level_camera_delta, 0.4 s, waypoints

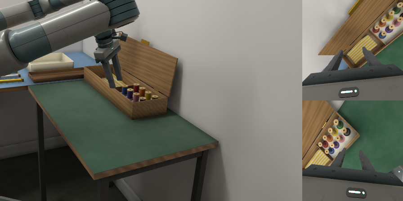R -112 462 1345, 26 95 17, -37 26 -89, 53. L -168 351 1702, 39 89 22, -4 26 -96, 79. Base. Camera 1382, 3 37 93, 100 -8 0

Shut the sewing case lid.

R505498438493483500506 L535468475490472490509 B500500500
